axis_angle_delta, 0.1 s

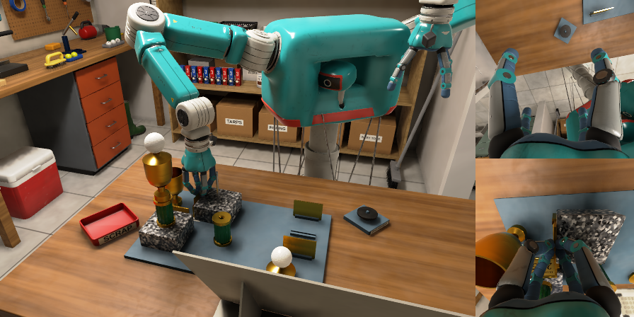R 276 -504 68, 0 -1 -100, 99 15 0, 2, tips 0 -8 123, 8 0 122, 0 8 123, -8 0 123. L 419 -19 348, 0 0 -100, 0 -100 0, 126, tips 0 73 123, 73 0 123, 0 -73 123, -73 0 123. Camera 1047 -614 586, -85 23 -48, 28 96 -2

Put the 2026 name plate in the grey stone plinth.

right position: 0.0 0.0 0.0; gripper: 0.7; thumb: 0.0 -0.3 0.0; index: 0.3 0.0 0.0; middle: 0.0 0.3 0.0; ring: -0.3 0.0 0.0
left position: 0.0 0.0 0.0; rotation: -0.06 0.31 -0.95 0.1
